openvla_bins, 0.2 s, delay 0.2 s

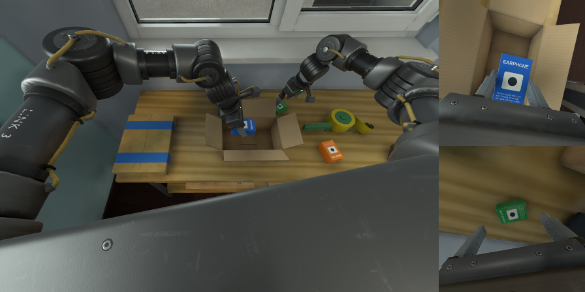R 319 -221 791, -10 28 95, -88 43 -22, 110. L 88 -73 620, 41 42 81, 2 88 -47, 54. Base. Camera 691, 0 -46 -89

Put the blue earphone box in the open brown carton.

128 128 128 128 128 128 255 132 143 160 128 128 129 119 128 128 128
